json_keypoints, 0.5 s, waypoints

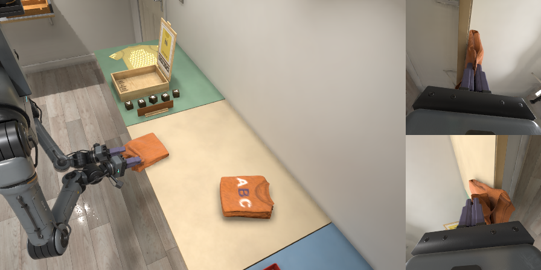R 399 -53 861, 94 16 -29, -29 0 -96, 4. L 368 77 817, 97 -22 8, -8 0 100, 8. Base. Camera 222 -883 1861, 38 59 -71, 87 -49 5
{"right": {"points": [285.5, -72.0, 896.0, 402.2, -52.7, 872.6, 395.2, -52.8, 849.7]}, "left": {"points": [251.0, 104.2, 808.0, 366.6, 77.4, 830.7, 368.8, 77.5, 803.3]}, "base": [0.0, 0.0, 0.000]}

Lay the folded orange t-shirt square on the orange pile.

{"right": {"points": [285.5, -71.9, 872.3, 402.8, -52.6, 851.6, 395.7, -52.6, 827.0]}, "left": {"points": [250.6, 104.5, 808.0, 366.3, 77.7, 829.8, 368.3, 77.8, 804.1]}, "base": [-0.1, 0.1, 0.000]}
